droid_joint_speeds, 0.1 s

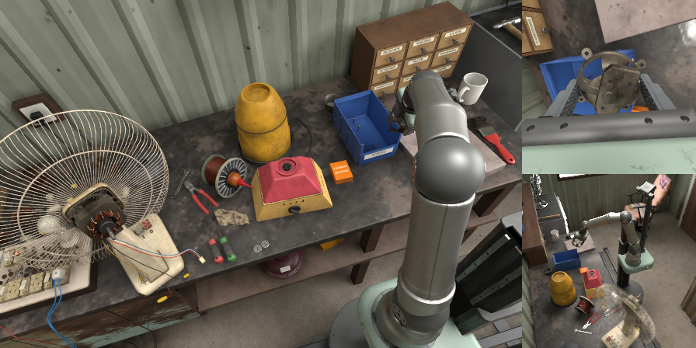R joints 84 12 -36 106 14 40 -119, -184 -490 210, -17 -38 -91, 8 91 -40, 80. Torso joints 440. Camera 332 111 975, -5 -59 -81, -96 26 -13

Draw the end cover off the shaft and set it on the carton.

[0.61, 0.52, -0.09, -0.41, 0.34, 0.39, -0.21, 0.36, 0.000]
